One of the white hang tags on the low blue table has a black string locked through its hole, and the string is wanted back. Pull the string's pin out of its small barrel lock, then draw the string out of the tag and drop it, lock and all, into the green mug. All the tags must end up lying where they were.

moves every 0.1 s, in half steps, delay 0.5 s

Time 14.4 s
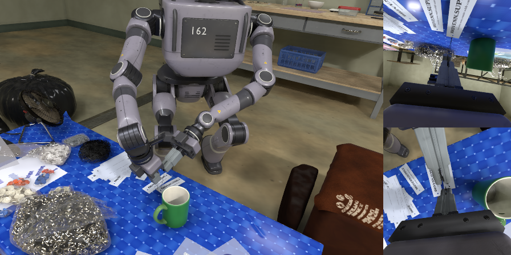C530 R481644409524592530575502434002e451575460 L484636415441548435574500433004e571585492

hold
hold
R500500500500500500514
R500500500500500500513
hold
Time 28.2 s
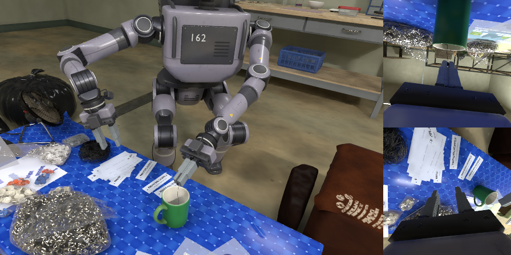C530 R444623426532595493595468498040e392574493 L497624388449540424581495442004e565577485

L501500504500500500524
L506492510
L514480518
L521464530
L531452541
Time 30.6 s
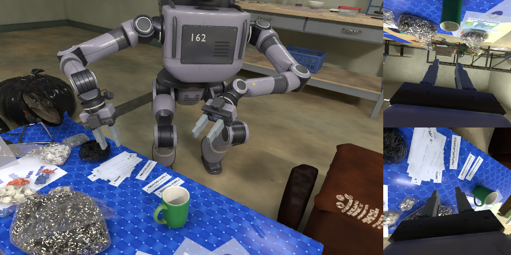C530 R444623426532595493595468498040e392574493 L512600410449540424581495442040e603576489

hold
hold
hold
hold
hold
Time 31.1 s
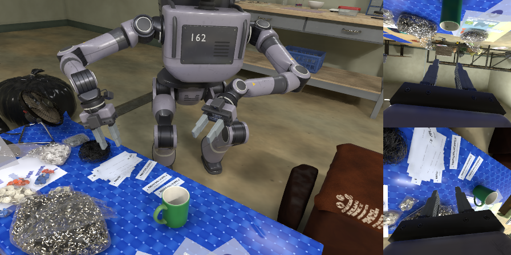C530 R444623426532595493595468498040e392574493 L512600410449540424581494442040e602576489

hold
hold
hold
hold
hold
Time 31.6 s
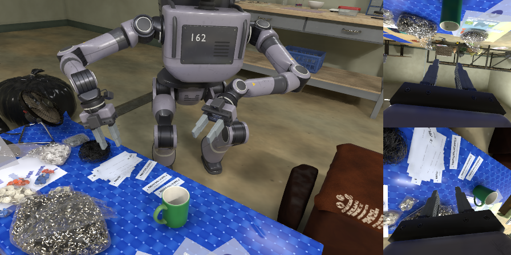C530 R444623426532595493595468498040e392574493 L512600410449540424581494442040e602577489

done
